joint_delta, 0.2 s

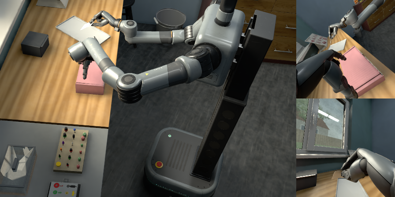R joints 16 20 -22 77 -66 -26 128, 728 -189 922, 80 26 -54, 59 -52 62, 0, tips 16 39 123, 24 51 125, 6 44 68, -13 41 61. L joints 62 60 -66 93 104 -51 -38, 611 138 902, 0 -1 -100, -29 96 -1, 71, tips 17 13 122, 29 -105 124, 6 -44 75, -13 -40 66. Torso joints 657. Base. Camera 52 1261 2095, 13 -66 -74, -94 -32 11

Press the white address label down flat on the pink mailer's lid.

R474517498518408611615500t501503500i500497499m500500500r500500500 L522511461504432494611500t500500500i500500500m500500500r500501500 B500500500
